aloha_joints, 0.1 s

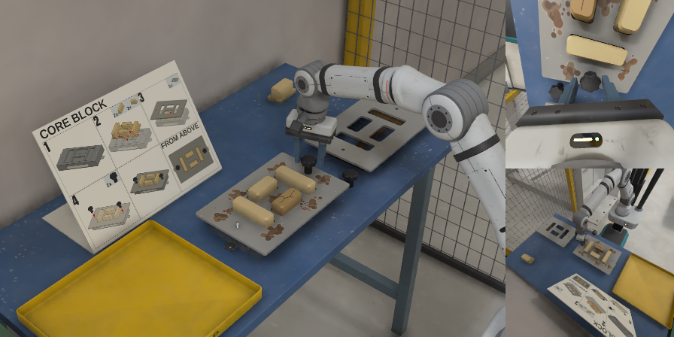R joints 11 39 70 0 70 64, 692 -118 87, 1 0 -100, 96 26 1, 46. Torso joints 357. Base. Camera -79 1100 1124, 49 -64 -59, -79 -61 -1
[0.185, 0.675, 1.230, 0.001, 1.230, 1.117, 0.42, 0.357, 0.000, 0.000, 0.000]

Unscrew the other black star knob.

[0.184, 0.678, 1.224, 0.001, 1.236, 1.649, 0.42, 0.357, 0.000, 0.000, 0.000]
